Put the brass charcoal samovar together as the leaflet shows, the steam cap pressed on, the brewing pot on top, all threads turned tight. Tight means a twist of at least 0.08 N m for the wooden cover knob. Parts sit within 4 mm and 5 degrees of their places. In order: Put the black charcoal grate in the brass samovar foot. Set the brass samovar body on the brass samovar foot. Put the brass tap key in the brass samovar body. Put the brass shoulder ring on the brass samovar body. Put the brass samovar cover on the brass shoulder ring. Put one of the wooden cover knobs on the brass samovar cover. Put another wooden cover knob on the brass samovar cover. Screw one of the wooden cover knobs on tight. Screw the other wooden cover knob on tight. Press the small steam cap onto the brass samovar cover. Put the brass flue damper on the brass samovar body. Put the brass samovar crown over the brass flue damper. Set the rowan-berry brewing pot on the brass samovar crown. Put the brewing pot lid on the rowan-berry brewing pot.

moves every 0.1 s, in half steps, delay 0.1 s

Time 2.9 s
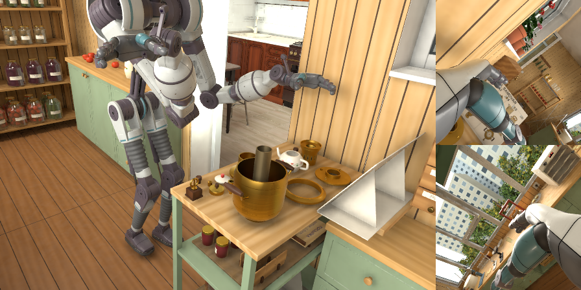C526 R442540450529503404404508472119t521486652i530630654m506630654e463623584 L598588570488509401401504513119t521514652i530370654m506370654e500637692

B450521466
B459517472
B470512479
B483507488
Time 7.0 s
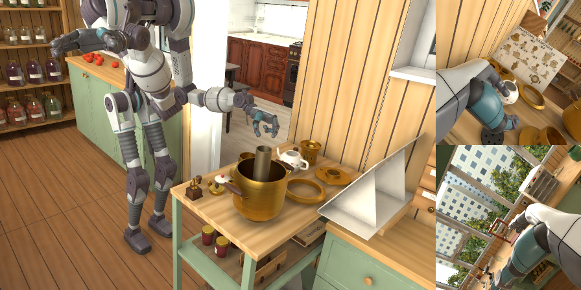C526 R415540467519503402402508481119t521486652i530630654m506630654e449623599 L562654588492552415400500509032t521479653i522408655m508445593e460643718

R500500500 L481560512513496498500t501484498i502516497m500500497e483496513
L486538508507498500500t500499500i499500500m500500499e500494519
L494520506t500501501i499496501m500500501e507496516
Le504500505
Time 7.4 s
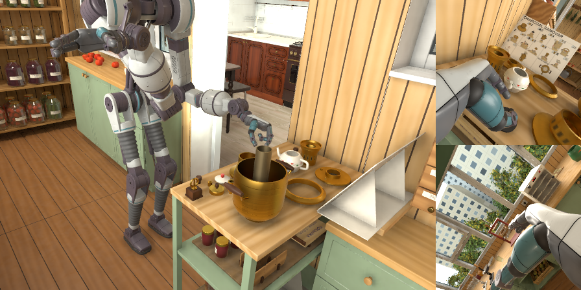C526 R415540467519503402402508481119t521486652i530630654m506630654e448623599 L559663590494557418400500507024t522473653i522412655m508446592e458642721

hold
Li500499500
L499502497t500497500i500502500
L499518486503500499500t500493500i501506500
L497534475
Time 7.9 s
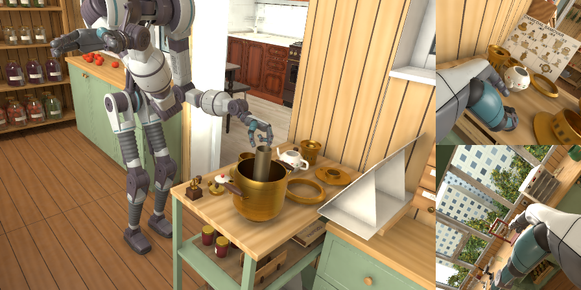C526 R415540467519503402402508481119t521486652i530630654m506630654e449623599 L559664590494557418400500507026t522474654i522410655m508446593e458642720

L498532473502500501500t500495500i501506500e504504479
L500524481t500495500i501505500e510500492
L500512493t500495500i500505500e507498500
Lt500495500i500505500e502500501
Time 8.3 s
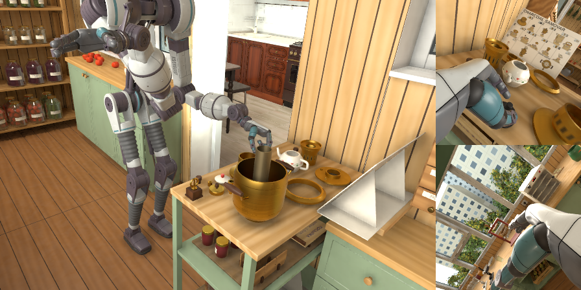C526 R415540467519503402402508481119t521486652i530630654m506630654e448623599 L558670585494558419400500507015t522467654i523418655m508446593e459643717

Lt500495500i500505500
Lt500495500i501505500
Lt500495500i501505500
Lt500495500i501505500
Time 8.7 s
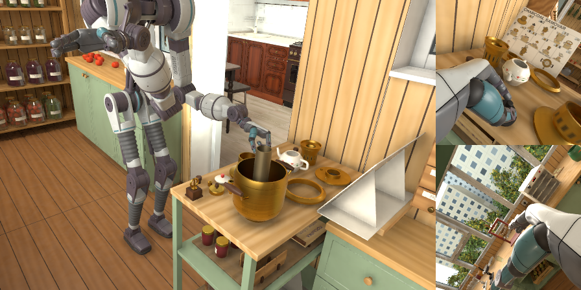C526 R415540467519503402402508481119t521486652i530630654m506630654e449623599 L558670585494558419400500507006t522461654i524424655m508446593e459643717

Lt499495500i500505500
Lt500498499i500502499
Lt500493498i501506498m500500498
Lt501488496i502511496m500501496
Lt501485495i502514495
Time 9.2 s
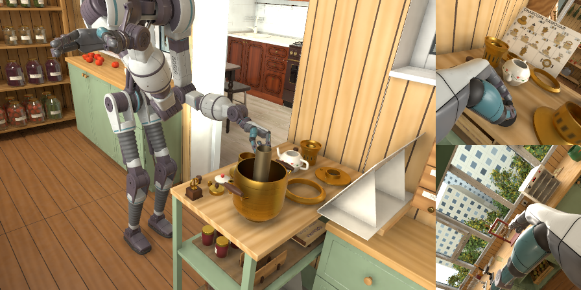C526 R415540467519503402402508481119t521486652i530630654m506630654e448623599 L558670585494558419400500507002t522458653i524426655m508446592e459643717

Lm500500496
L500498500i502514496m500500496
L500488500m500500496
L501472498m500500496
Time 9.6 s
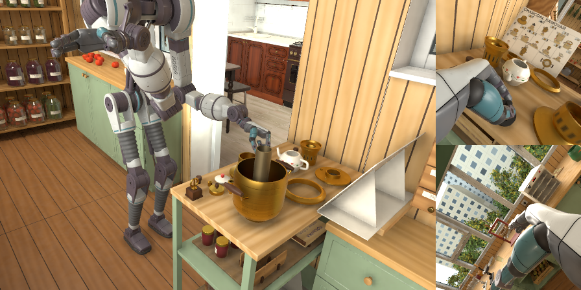C526 R415540467519503402402508481119t521486652i530630654m506630654e449623599 L558670585494558419400500507000t521457653i524427655m509446587e459643717

L496452491m500500496
L489436479500502500500
L478426459500508500500m500500496
L471424440500512500500e530504469
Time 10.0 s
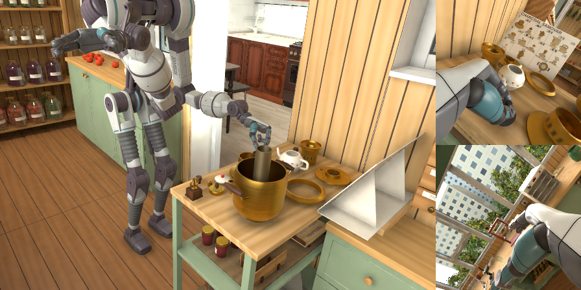C526 R415539467519503402402508481119t521486652i530630654m506630654e449623599 L557659582493558419400500508000t521457653i524427655m509446583e460643714

L467428431500512500500e544502471
L466434425500512500500t503487496m500499498e558498474
L462450420500512500500e550498465
L458470416500512500500e532502452
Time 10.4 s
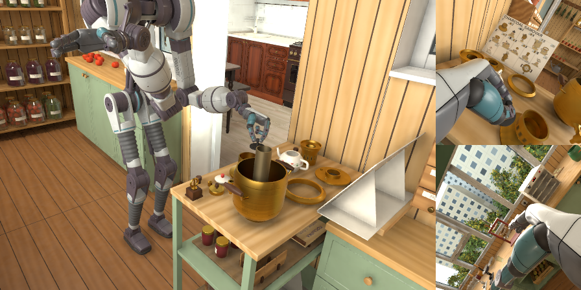C526 R415540467519503402402508481119t521486652i530630654m506630654e449623599 L549645567487558420401500517000t521457653i524427655m509445579e470644706

L455492416500512500500e537500459
L461506425500510500500e538498469
L479518454e522498483
L492524483
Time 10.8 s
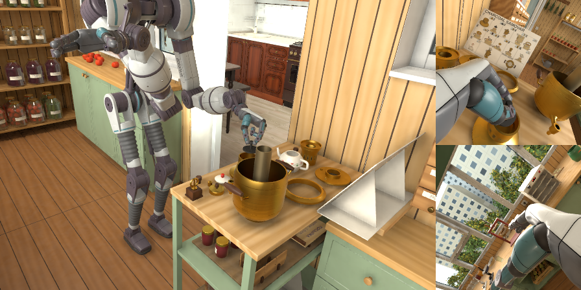C526 R415540467519503402402508481119t521486652i530630654m506630654e449623599 L540644551481559421403500524001t521457653i524427655m509445579e475644699

L498518499
L499506502
hold
hold
